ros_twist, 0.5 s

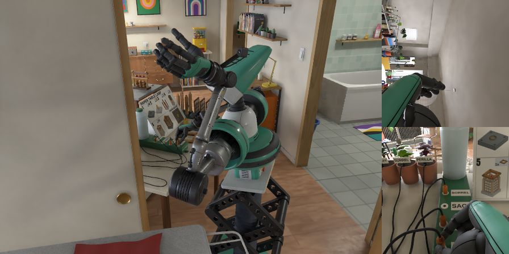R 479 -263 81, 16 60 -78, 97 -25 0, 2, tips 15 35 124, 16 58 125, 7 45 62, -10 43 56, -22 42 51. L 107 465 801, 66 25 71, 24 -96 11, 96, tips 15 12 123, 21 -106 124, 4 -106 125, -13 -107 122, -28 -104 102. Base. Camera -237 1106 891, 38 -82 -42, -91 -41 -3

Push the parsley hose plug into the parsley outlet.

right_twist: {linear: {x: 0.000, y: 0.001, z: -0.012}, angular: {x: 0.00, y: 0.00, z: 0.00}}
right_gripper: {position: 0.000}
right_thumb: {thumb_x: 0.000, thumb_y: 0.000, thumb_z: 0.000}
right_index: {index_x: 0.000, index_y: 0.000, index_z: 0.000}
right_middle: {middle_x: 0.000, middle_y: 0.000, middle_z: 0.000}
right_ring: {ring_x: 0.000, ring_y: 0.000, ring_z: 0.000}
right_little: {little_x: 0.000, little_y: 0.000, little_z: 0.000}
left_twist: {linear: {x: 0.000, y: 0.000, z: 0.000}, angular: {x: 0.00, y: 0.00, z: 0.00}}
left_gripper: {position: 0.096}
left_thumb: {thumb_x: 0.000, thumb_y: 0.000, thumb_z: 0.000}
left_index: {index_x: 0.000, index_y: 0.000, index_z: 0.000}
left_middle: {middle_x: 0.000, middle_y: 0.000, middle_z: 0.000}
left_ring: {ring_x: 0.000, ring_y: 0.000, ring_z: 0.000}
left_little: {little_x: 0.000, little_y: 0.000, little_z: 0.000}
cmd_vel: {linear: {x: 0.000, y: 0.000}, angular: {z: 0.000}}
